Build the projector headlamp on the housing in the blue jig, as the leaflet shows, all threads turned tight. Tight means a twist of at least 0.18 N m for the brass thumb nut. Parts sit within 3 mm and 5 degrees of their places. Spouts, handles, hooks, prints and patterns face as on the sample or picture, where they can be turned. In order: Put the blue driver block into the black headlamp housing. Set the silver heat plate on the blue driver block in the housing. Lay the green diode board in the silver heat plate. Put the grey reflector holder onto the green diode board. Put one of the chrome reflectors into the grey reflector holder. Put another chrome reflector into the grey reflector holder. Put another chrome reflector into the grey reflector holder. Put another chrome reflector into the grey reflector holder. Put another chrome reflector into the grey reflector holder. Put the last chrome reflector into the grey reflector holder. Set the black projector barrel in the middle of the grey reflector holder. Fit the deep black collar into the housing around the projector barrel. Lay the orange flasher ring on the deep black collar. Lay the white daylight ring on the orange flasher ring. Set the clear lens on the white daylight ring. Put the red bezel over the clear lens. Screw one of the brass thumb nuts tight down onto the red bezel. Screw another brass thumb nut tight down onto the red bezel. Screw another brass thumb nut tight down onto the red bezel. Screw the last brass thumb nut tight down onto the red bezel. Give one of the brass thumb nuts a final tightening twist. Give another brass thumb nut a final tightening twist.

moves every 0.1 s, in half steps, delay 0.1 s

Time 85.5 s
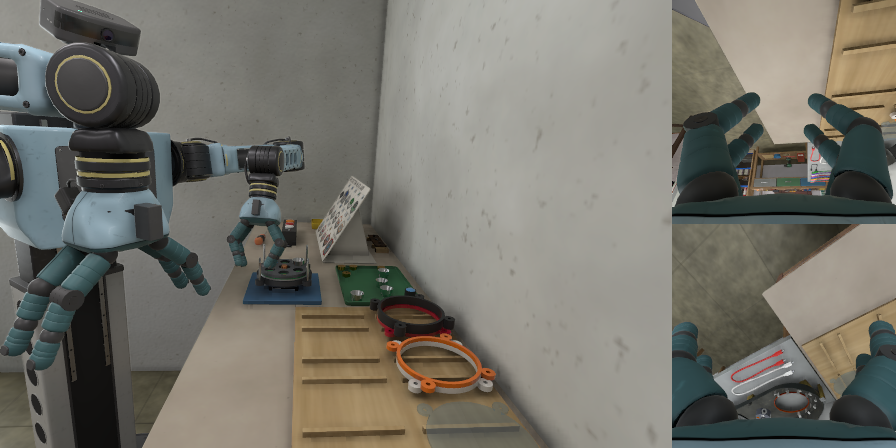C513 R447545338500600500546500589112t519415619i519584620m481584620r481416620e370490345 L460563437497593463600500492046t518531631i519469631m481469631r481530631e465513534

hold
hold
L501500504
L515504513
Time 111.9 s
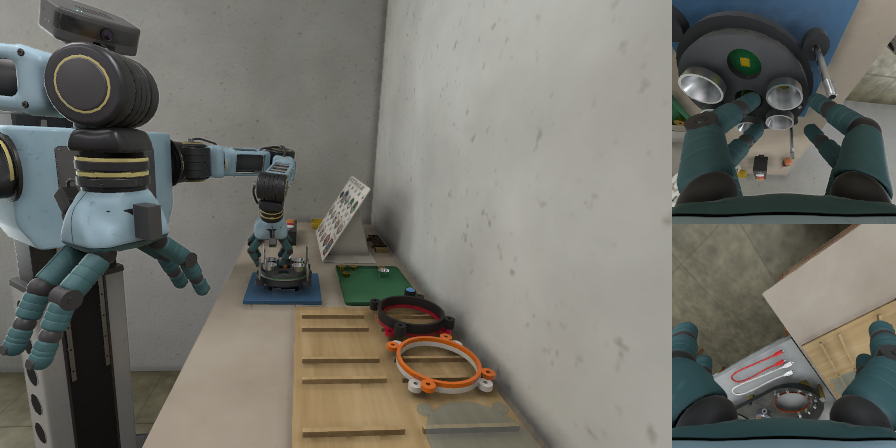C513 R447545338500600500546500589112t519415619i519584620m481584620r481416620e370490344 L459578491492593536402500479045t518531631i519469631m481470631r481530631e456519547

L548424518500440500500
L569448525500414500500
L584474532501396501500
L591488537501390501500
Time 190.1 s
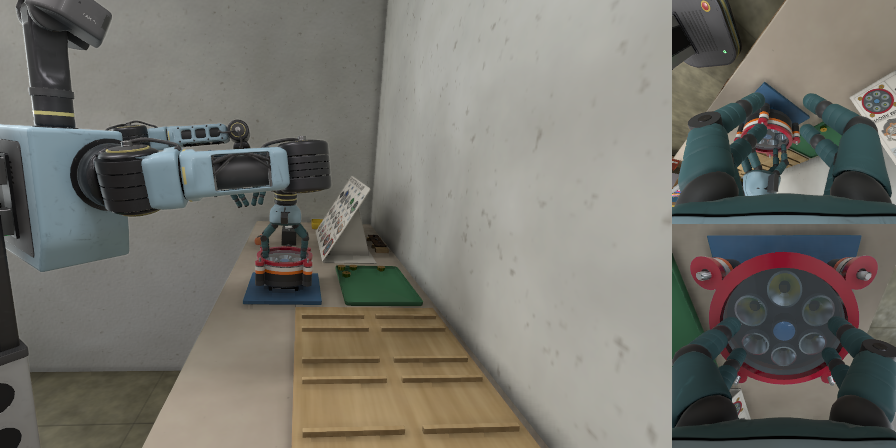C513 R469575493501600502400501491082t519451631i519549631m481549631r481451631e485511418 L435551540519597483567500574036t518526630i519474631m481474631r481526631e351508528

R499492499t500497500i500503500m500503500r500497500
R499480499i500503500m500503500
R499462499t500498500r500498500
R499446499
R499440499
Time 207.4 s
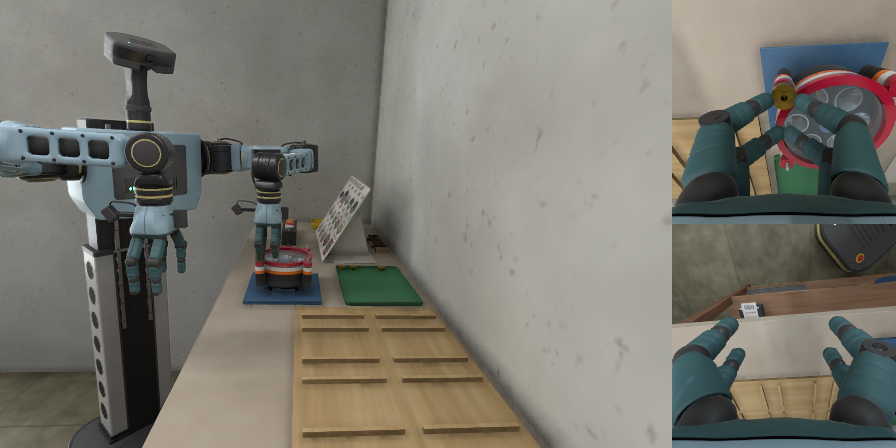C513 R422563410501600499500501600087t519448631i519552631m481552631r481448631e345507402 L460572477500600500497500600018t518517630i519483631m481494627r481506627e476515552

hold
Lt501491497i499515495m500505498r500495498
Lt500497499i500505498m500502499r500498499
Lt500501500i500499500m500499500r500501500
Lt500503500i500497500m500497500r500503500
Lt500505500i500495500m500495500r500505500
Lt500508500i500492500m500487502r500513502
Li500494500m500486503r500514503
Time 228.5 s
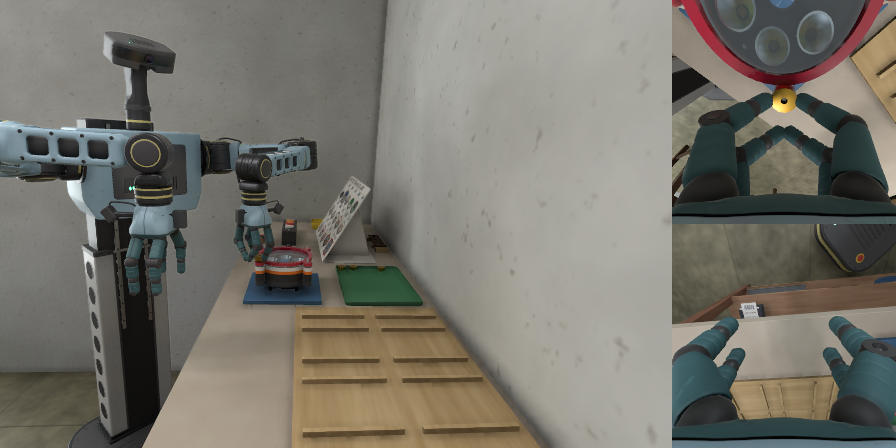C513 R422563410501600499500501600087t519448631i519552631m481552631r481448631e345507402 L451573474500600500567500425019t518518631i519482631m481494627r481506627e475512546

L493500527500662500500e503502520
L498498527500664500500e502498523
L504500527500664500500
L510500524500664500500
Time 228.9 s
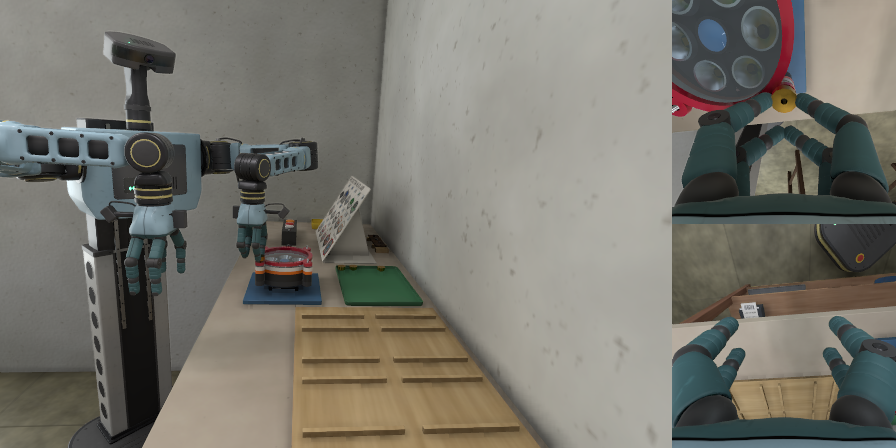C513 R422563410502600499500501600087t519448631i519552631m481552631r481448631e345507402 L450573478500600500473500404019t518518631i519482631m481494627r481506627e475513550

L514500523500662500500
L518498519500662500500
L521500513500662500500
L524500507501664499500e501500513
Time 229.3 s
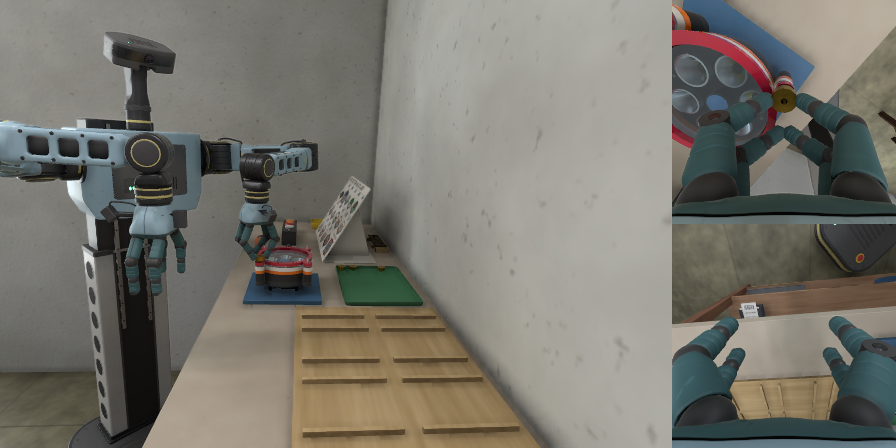C513 R422563410502600499500501600087t519448631i519552631m481552631r481448631e345507402 L453573481499600500408500460019t518518631i519482631m481494627r481506627e476514554

L524500502500664500500
L524498496500664500500
L521500490500662500500
L519500485500662500500
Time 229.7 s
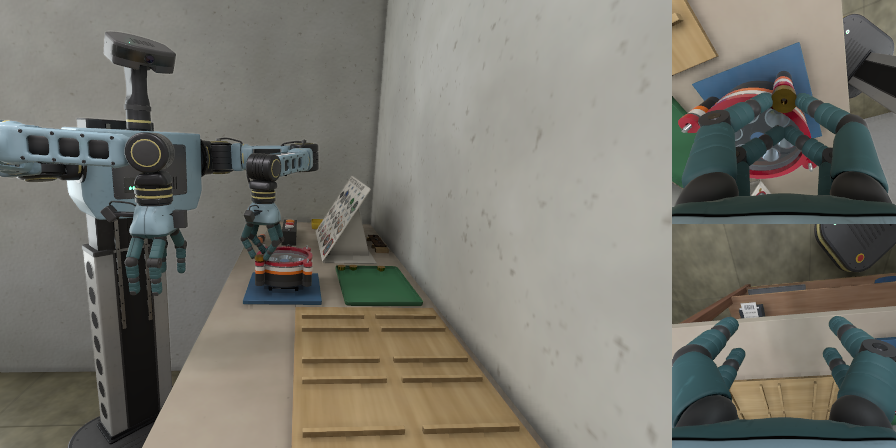C513 R422563410502600499500501600087t519448631i519552631m481552631r481448631e345507402 L457573481499600500407499536019t518518631i519482631m481494627r481506627e476514555

L516500482499660499500
L510498482499652499500e499500482
L505500482500634500500t500491497i500515495m500505498r500494498e499496482
L502500487501592499500t500497499i500505498m500502499r500498499
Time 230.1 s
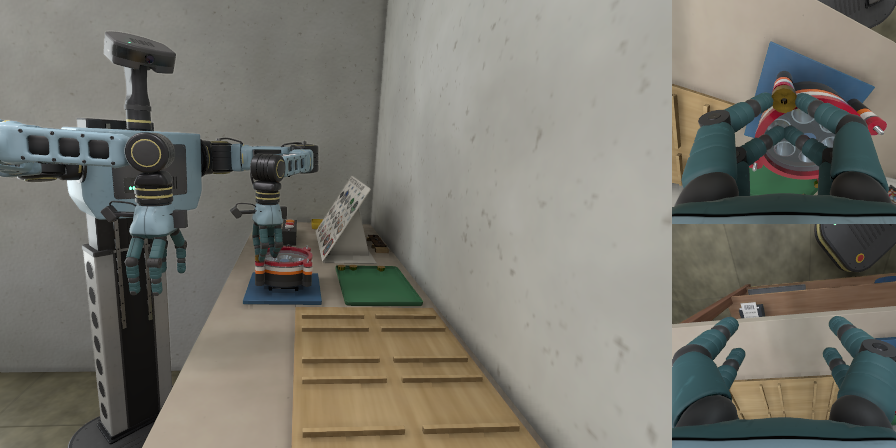C513 R422563410501600499500501600087t519448631i519552631m481552631r481448631e345507402 L460573478500600500475500597019t518518631i519482631m481494627r481506627e476515553

L499500493500552500500t500501500i500499500m500499500r500501500
L499498499t500503500i500497500m500497500r500503500
Lt500505500i500495500m500495500r500505500
Lt500508500i500493500m500487502r500512502
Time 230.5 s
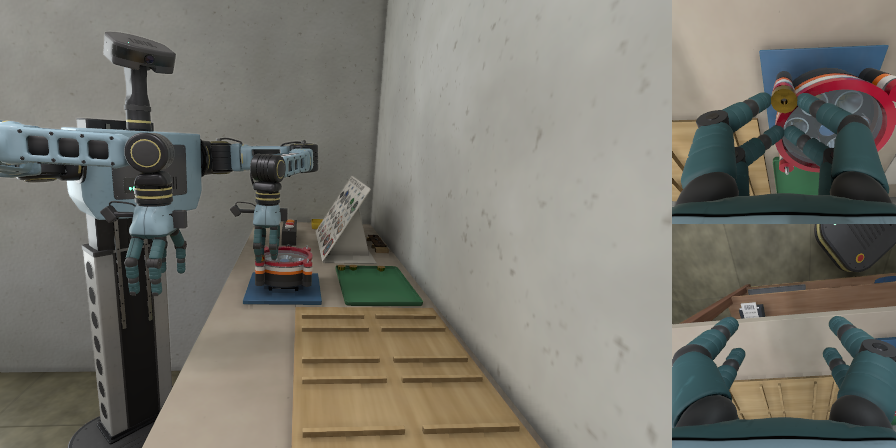C513 R422563410502600499500501600087t519448631i519552631m481552631r481448631e345507402 L460573477500600500497500600026t518521631i519479631m481492627r481509627e476514552

Lt500505500m500486503r500514503
Lt500502500i500497500m500487503r500512503
Lr500508502
Lm500495501
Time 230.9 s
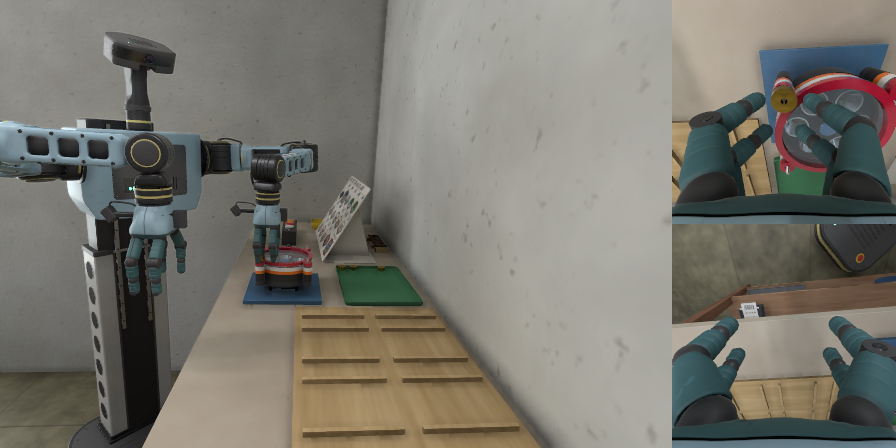C513 R422563410502600499500501600087t519448631i519552631m481552631r481448631e345507402 L460573477500600500497500600035t518526631i519474631m481478630r481522630e476514552

Lm500497501r500503501
hold
hold
L498500507500462500500
L496500513500424500500
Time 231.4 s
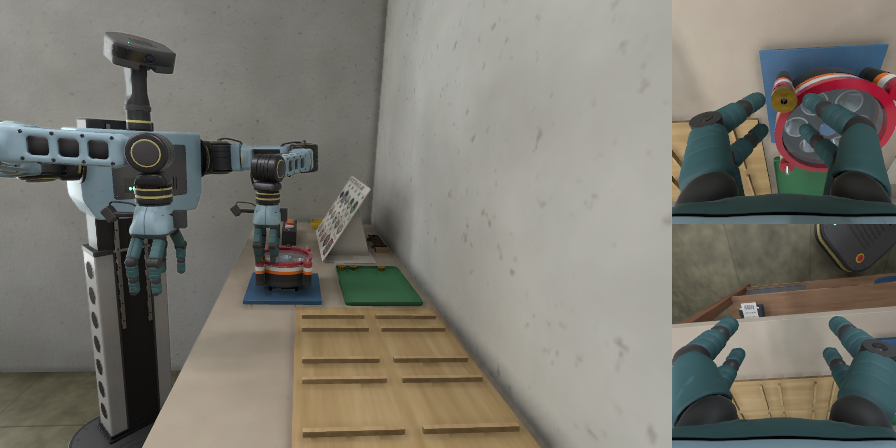C513 R422563410501600499500501600087t519448631i519552631m481552631r481448631e345507402 L460573477500600500494500600035t518526631i519474631m481475631r481525631e476514552

L493500518500384500500
L488498522500360500500
L484498521500346500500
L479498518500340500500e500494508
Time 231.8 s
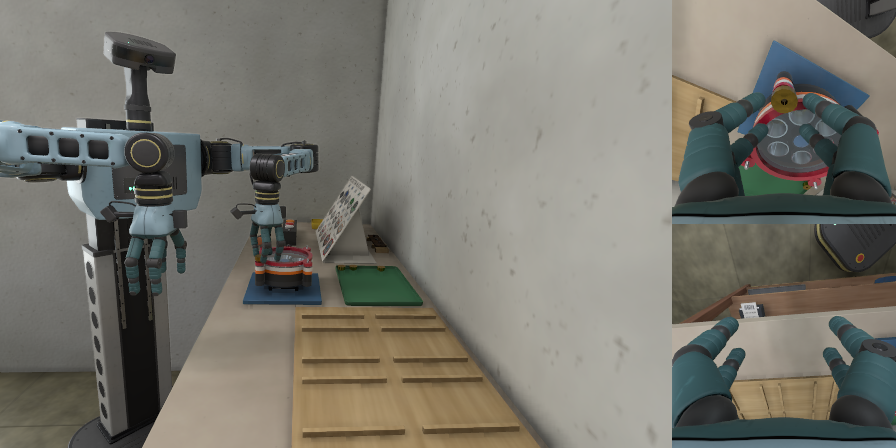C513 R422563410501600499500501600087t519448631i519552631m481552631r481448631e345507402 L458573480500600500432500573035t518526631i519474631m481475631r481525631e476515555

L476500512500338500500e500492503
L474500508500338500500
L472500502500338500500
L473498498500338500500
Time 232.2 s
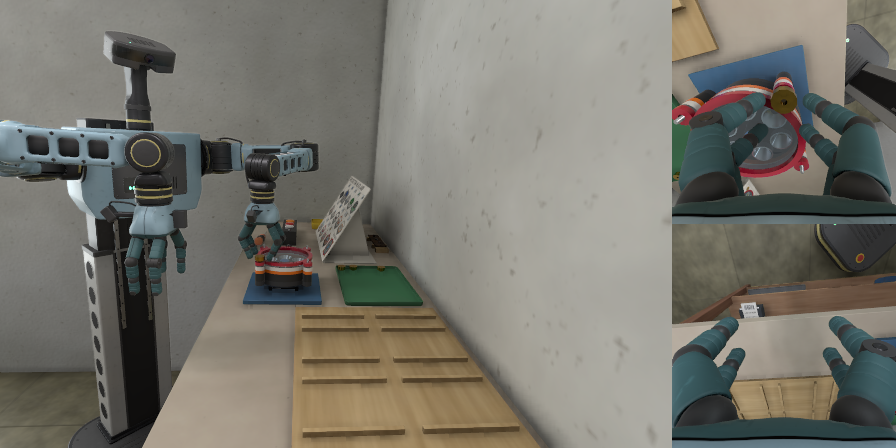C513 R422563410501600499500501600087t519448631i519552631m481552631r481448631e345507402 L455573481500600500400500493035t518526631i519474631m481475631r481525631e476514555

L475498491500336500500
L479498487500336500500e499496479
L480500483500336500500e498490475
L486498480500338500500
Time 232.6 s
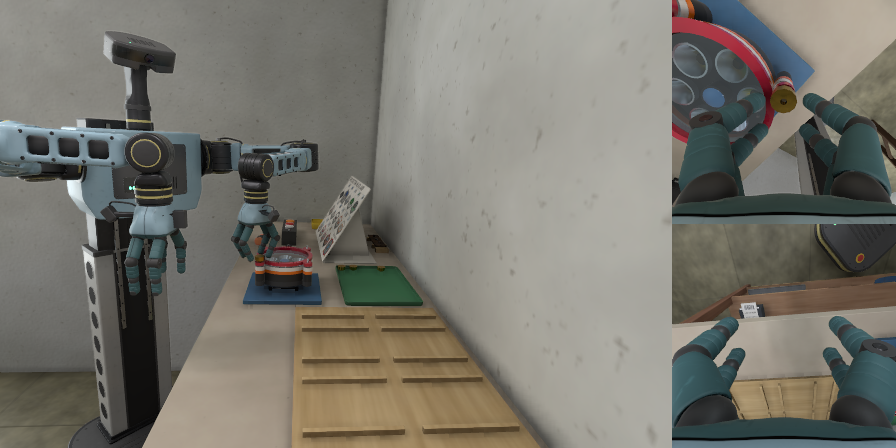C513 R422563410501600499500501600087t519448631i519552631m481552631r481448631e345507402 L451573479500600500443500418035t518526631i519474631m481475631r481525631e476513552

L492500477500338500500
L496498476499338499500
L502498476499336499500
L507498479499336499500
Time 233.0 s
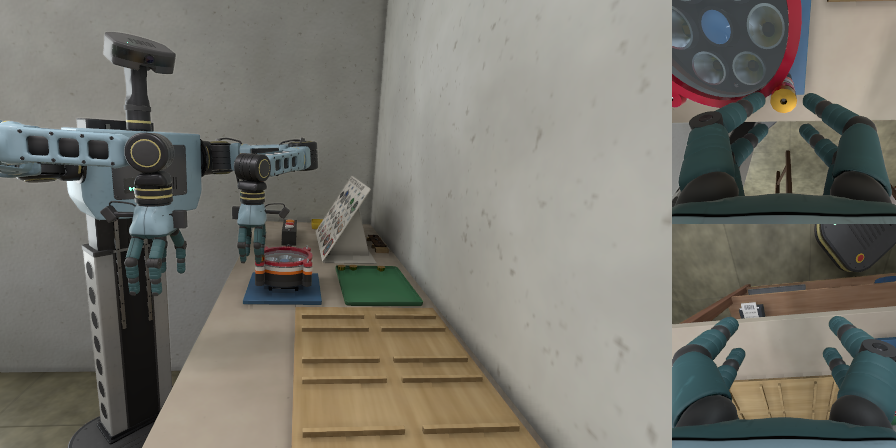C513 R422563410501600499500501600087t519448631i519552631m481552631r481448631e345507402 L451573476500600500527500404035t518526631i519474631m481475631r481525631e475513548

L513498482500336500500e497496483
L519500485500338500500e499494490
L520500489500338500500e499494493
L523500495499338499500e499494496
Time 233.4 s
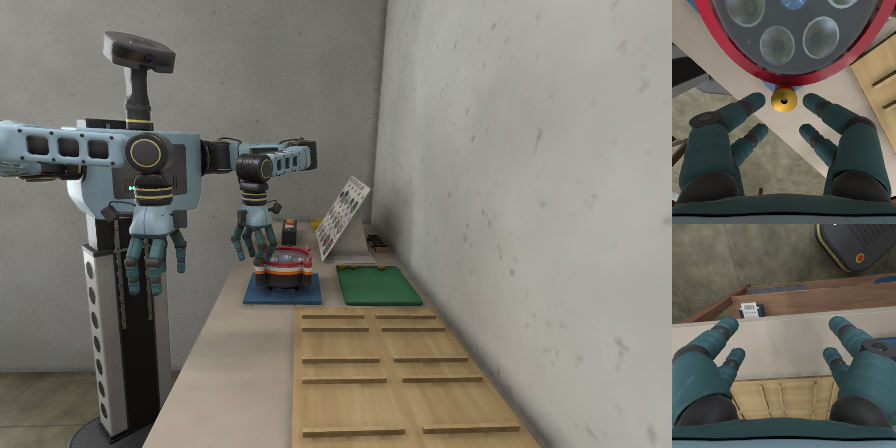C513 R422563410501600499500501600087t519448631i519552631m481552631r481448631e345507402 L453573473500600500592500461035t518526631i519474631m481475631r481525631e475512546

L523498500499338499500e500496503
L524498505499340499500e501496510
L521498510499350501500e501496513
L517500512499368501500t500495500i500505500m500505500r500495500
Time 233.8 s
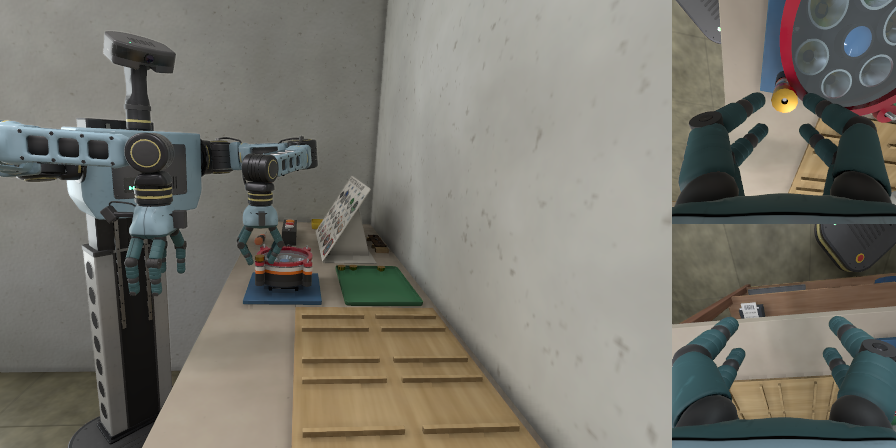C513 R422563410501600499500501600087t519448631i519552631m481552631r481448631e345507402 L457573473500600500593500536035t518526631i519474631m481475631r481525631e475511546

L513500510500408500500
L506500506500448500500i500505500m500505500r500495500
L501498504t500496500i500505500m500505500r500495500
Lt500496500i500505500m500505500r500495500
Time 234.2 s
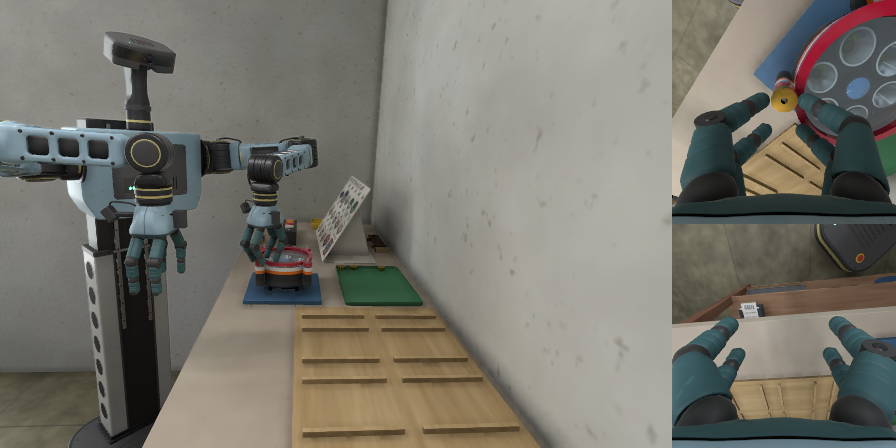C513 R422563410502600499500501600087t519448631i519552631m481552631r481448631e345507402 L459573474500600500565500576026t518521631i519479631m481480631r481520631e475511548

Lt500496500i500505500m500505500r500495500
Lt500501500i500501500m500505500r500495500
Lm500505500r500495500
Lm500505500r500495500
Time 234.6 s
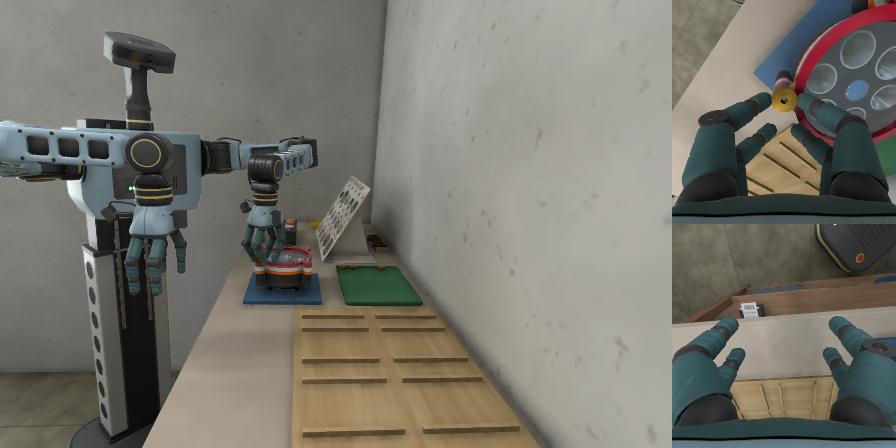C513 R422563410501600499500501600087t519448631i519552631m481552631r481448631e345507402 L459573474500600500564500577023t518520631i519481632m481486631r481514631e475511549

Lm500505500r500495500
Lm500505500r500495500
Lm500505500r500495500
Lm500505500r500495500
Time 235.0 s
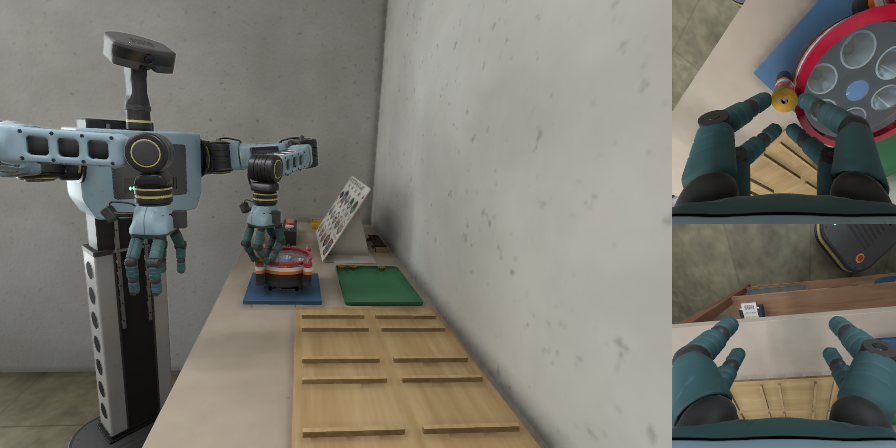C513 R422563410502600499500501600087t519448631i519552631m481552631r481448631e345507402 L459573474500600500564500577024t518521631i519481632m481491631r481509631e475511549

Lt500499499i500503499m500501499r500499499
Lt500486495i500522491m500518490r500482490
Lt500475488i500538478m500533475r500467475
Lt500468482i500546465m500540463r500460463
Lt500470483i500545466m500539465r500461465
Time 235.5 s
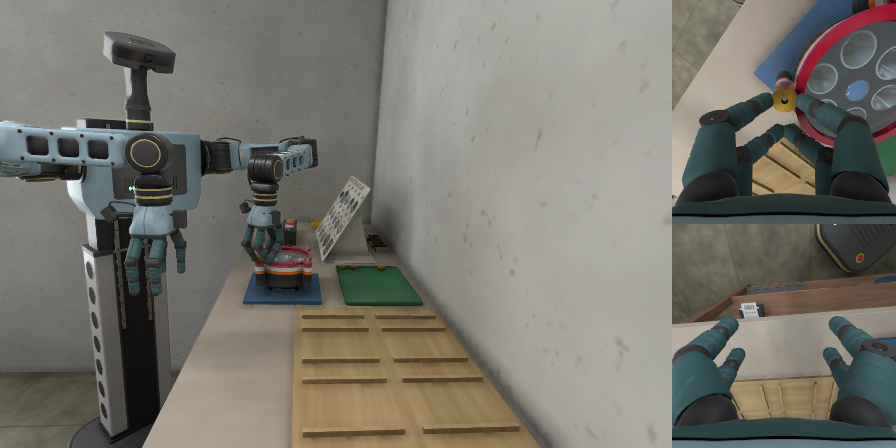C513 R422563410501600499500501600087t519448631i519552631m481552631r481448631e345507402 L459573474500600500564500577018t518518630i519483631m481495630r481505630e475511549

L499498501m500539465
hold
hold
L494498497501536499500
L489500494501574499500
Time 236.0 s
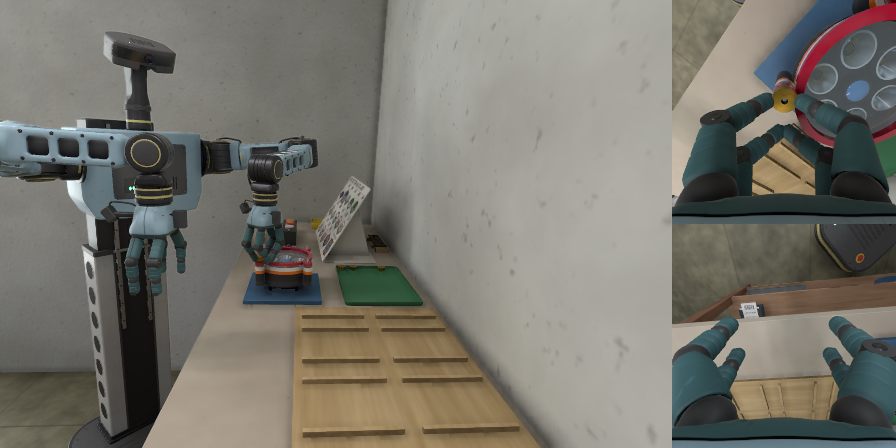C513 R422563410501600499500501600087t519448631i519552631m481552631r481448631e345507402 L459573474500600500564500577017t518517629i519484631m481495629r481504629e475511549

L483500491501612499500
L479500493500634500500
L476500495500646500500
L475500500500652500500e499502490
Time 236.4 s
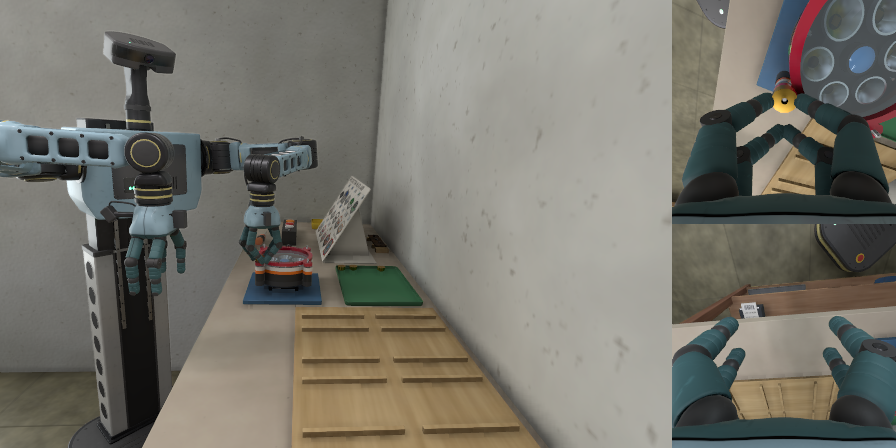C513 R422563410502600499500501600087t519448631i519552631m481552631r481448631e345507402 L457573473500600500593500538017t518517629i519484631m481495629r481504629e475512547

L474500505500654500500e500502497
L476500510500656500500
L479500515500656500500
L481500518500654500500
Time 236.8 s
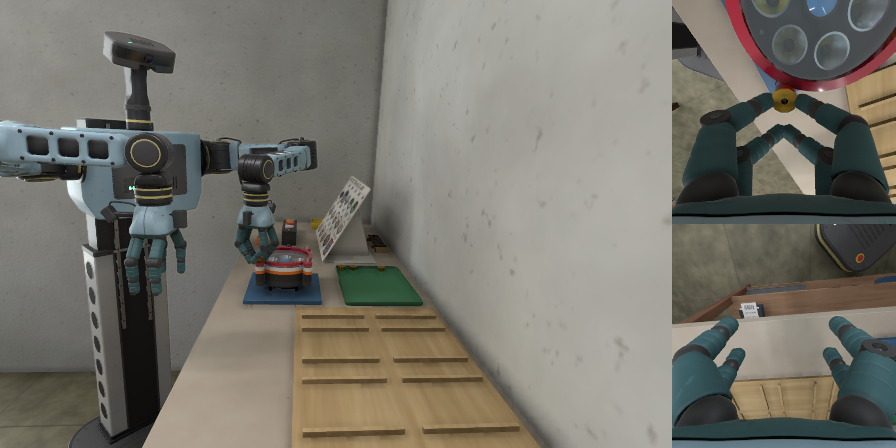C513 R422563410502600499500501600087t519448631i519552631m481552631r481448631e345507402 L453573473500600500590500457017t518517629i519484631m481495629r481504629e475512546

L486500520500644500500
L491500520500628500500e501496513
L494500514500588500500e501496510
L497498508499550499500
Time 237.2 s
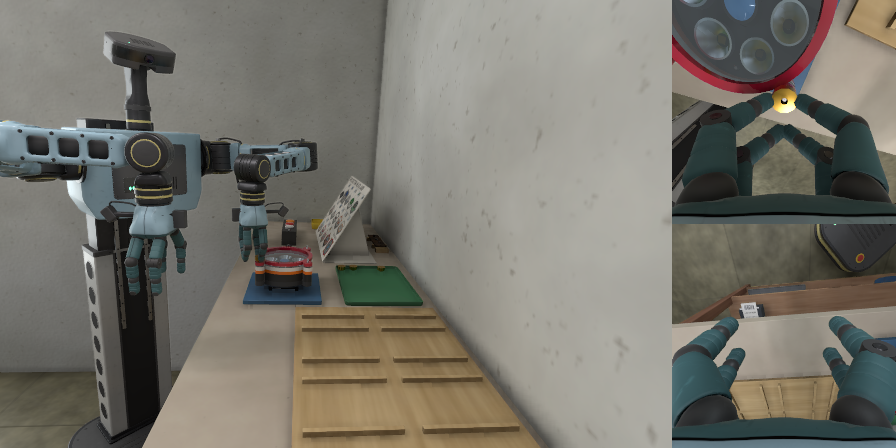C513 R422563410501600499500501600087t519448631i519552631m481552631r481448631e345507402 L451573476500600500532500405017t518517629i519484631m481495629r481504629e475513548

hold
hold
hold
hold
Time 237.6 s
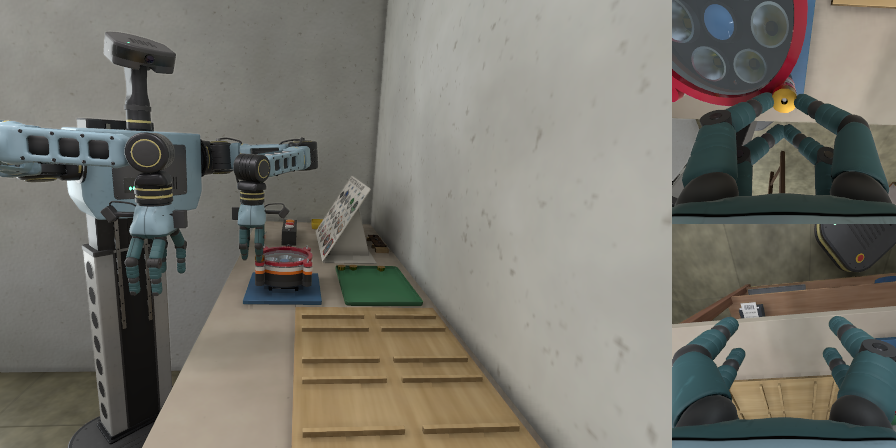C513 R422563410501600499500501600087t519448631i519552631m481552631r481448631e345507402 L450573477500600500511500401017t518517629i519484631m481495629r481504629e475512549

L498500507500536500500
L498500513500574500500
L501500518500612500500
L505498520500632500500
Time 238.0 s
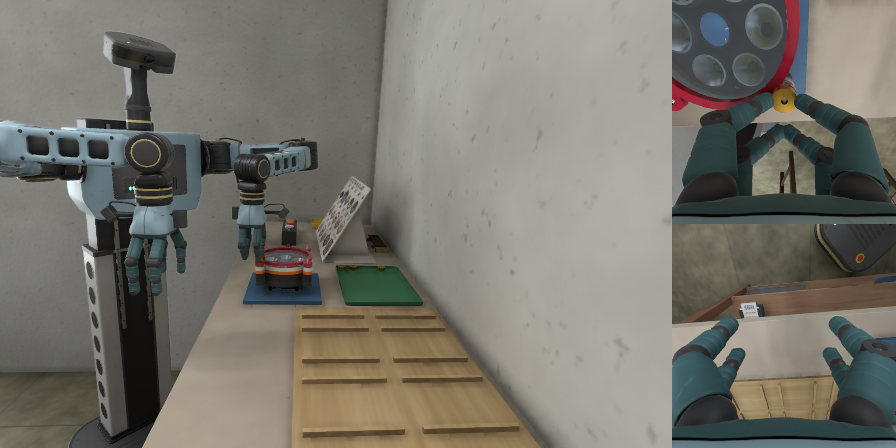C513 R422563410502600499500501600087t519448631i519552631m481552631r481448631e345507402 L450573477500600500496500400017t518517629i519484631m481495629r481504629e475513549

L508498520500636500500
L511498517500624500500
L508500511500588500500
L504500507500550500500
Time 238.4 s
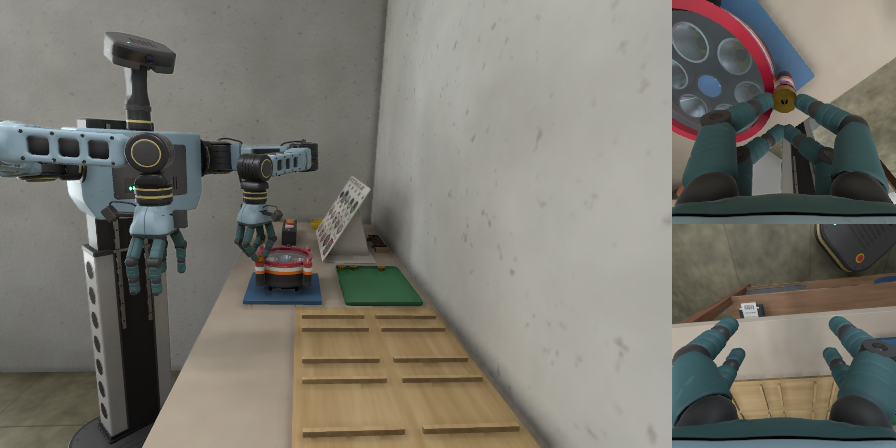C513 R422563410501600499500501600087t519448631i519552631m481552631r481448631e345507402 L452573480500600500432500427017t518517629i519484631m481495629r481504629e476514553

hold
L499498501
hold
hold
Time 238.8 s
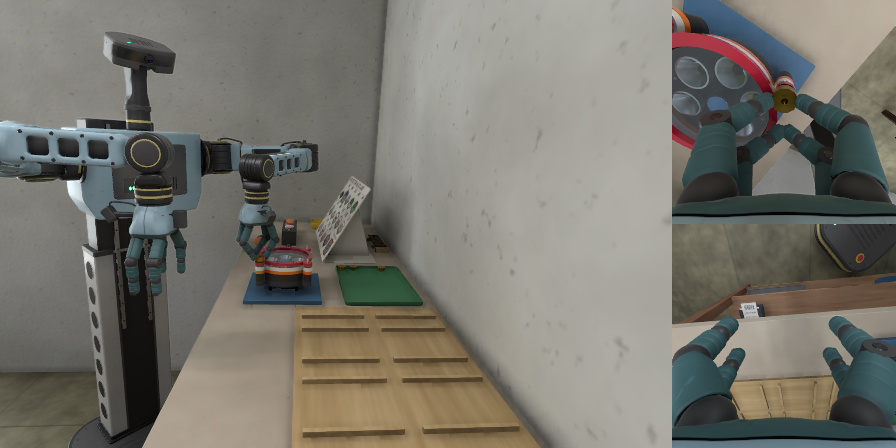C513 R422563410501600499500501600087t519448631i519552631m481552631r481448631e345507402 L452573481500600500418500443017t518517629i519484631m481495629r481504629e476514554

L503498503500536500500e500492503
L508498506500574500500
L514498506500612500500t500471485i500545465
L518498505500634500500
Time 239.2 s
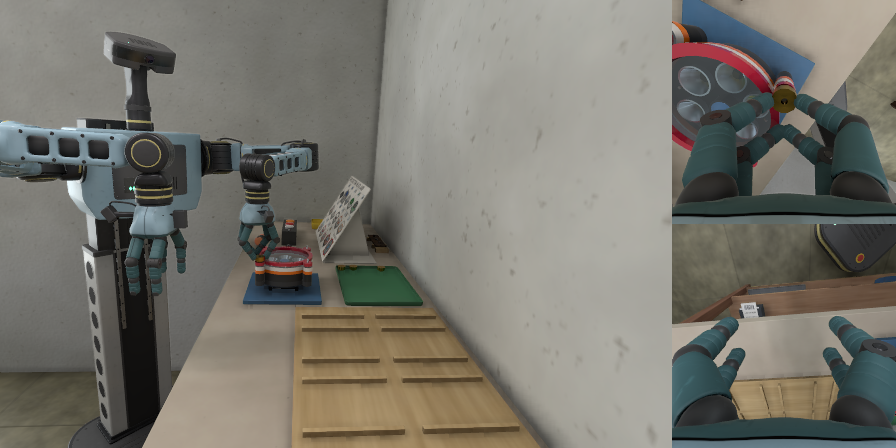C513 R422563410501600499500501600087t519448631i519552631m481552631r481448631e345507402 L453573481500600500407500463017t518517629i519484631m481495629r481504629e476513554

L520500500500636500500
L517500497500626500500
L511498497500588500500
L504498499500550500500
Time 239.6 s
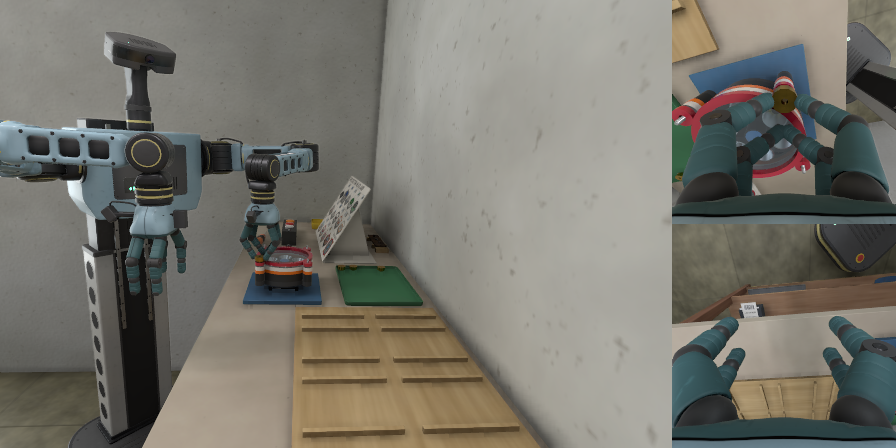C513 R422563410501600499500501600087t519448631i519552631m481552631r481448631e345507402 L457573481500600500405500532017t518517629i519484631m481495629r481504629e476514555

hold
L499498501
hold
hold
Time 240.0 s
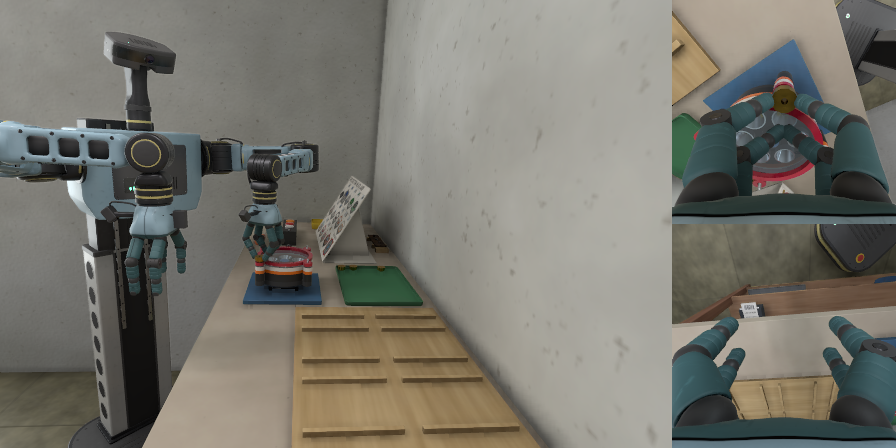C513 R422563410501600499500501600087t519448631i519552631m481552631r481448631e345507402 L457573481500600500411500545017t518517629i519484631m481495629r481504629e476515555

L501498499500536500500
L507498493500574500500
L510498487500612500500e499498484
L510498485500634500500e499494484
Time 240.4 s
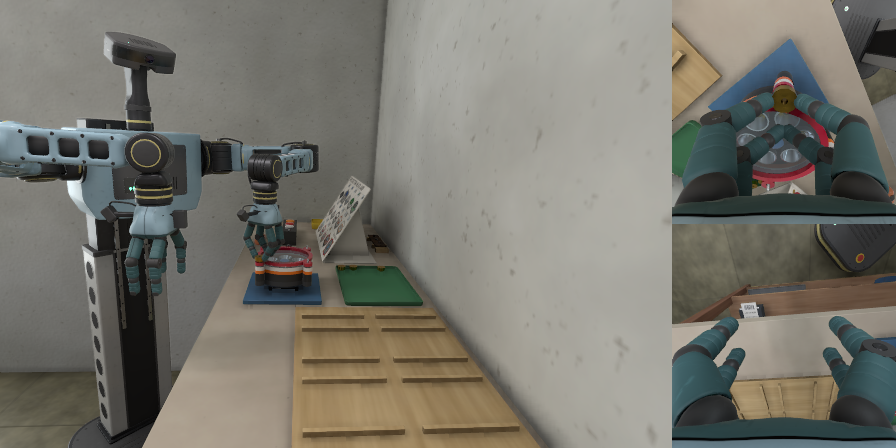C513 R422563410501600499500501600087t519448631i519552631m481552631r481448631e345507402 L458573481500600500423500564017t518517629i519484631m481495629r481504629e476515555

L507498482500636500500
L505498482500626500500
L502498487501590499500
hold
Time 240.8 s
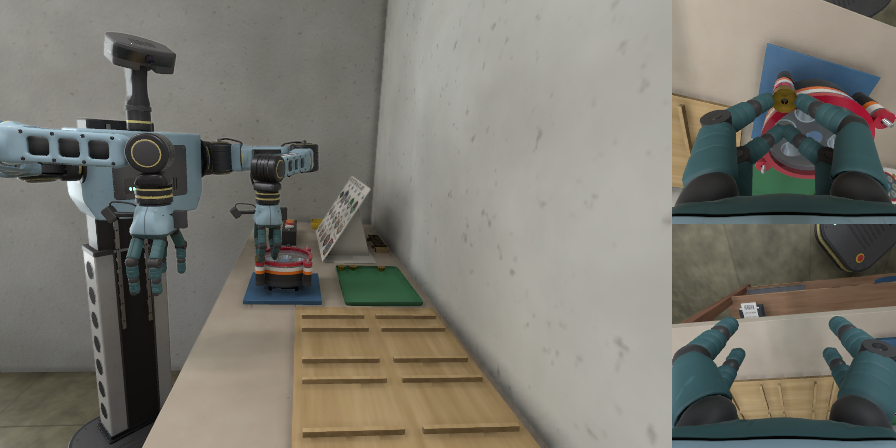C513 R422563410501600499500501600087t519448631i519552631m481552631r481448631e345507402 L460573478500600500482500598017t518517629i519484631m481495629r481504629e476514552

hold
L499498501500508500500
hold
hold
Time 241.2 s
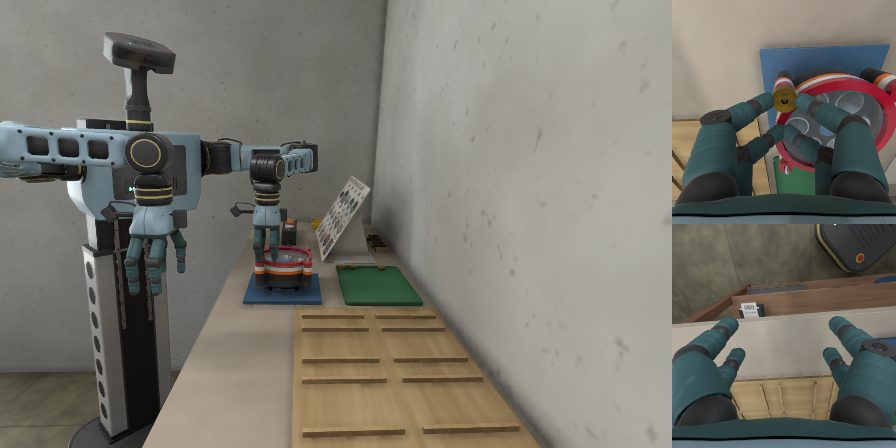C513 R422563410502600499500501600087t519448631i519552631m481552631r481448631e345507402 L460573477500600500497500600017t519517630i519484631m481495629r481504629e476514552

hold
Lt500477490i500537476m500532476r500468476
Lt500492498i500514495m500512494r500488494
Lt500501500i500499500m500499500r500501500
Lt500503500i500497500m500497500r500503500
L499500501t500505500i500495500m500495500r500505500
Lt500510500i500492499m500484500r500516500
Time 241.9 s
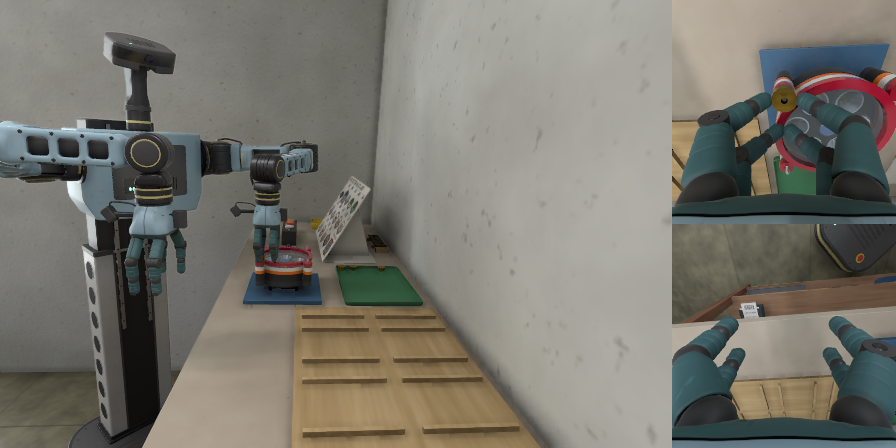C513 R422563410502600499500501600087t519448631i519552631m481552631r481448631e345507402 L460573477500600500497500600024t519521630i519480631m481492630r481508630e476514552

Lt500509501i500492500m500484501r500516501
Lt500503501i500496500m500486501r500514501
L497498503500494500500t500498501
L497498508500462500500
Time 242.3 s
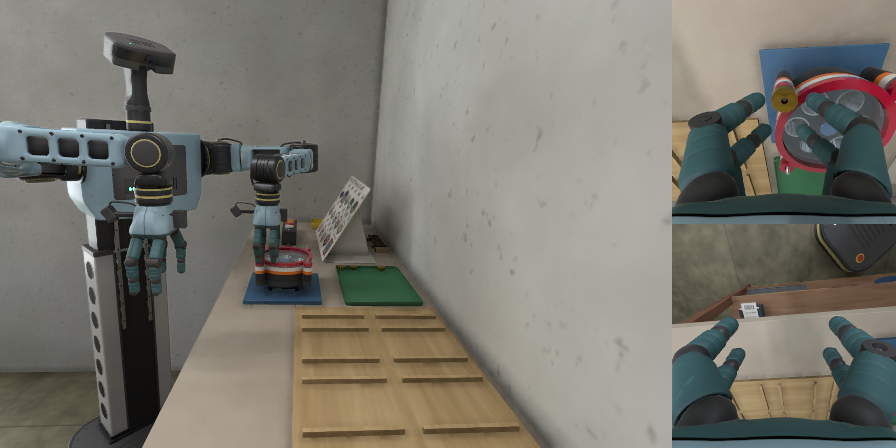C513 R422563410501600499500501600087t519448631i519552631m481552631r481448631e345507402 L460573477500600500497500600037t519527631i519474631m481476631r481523631e476514552

L496498513500424500500
L493498518500386500500
L488500522500362500500r500501500
L483500522500348500500e501498516
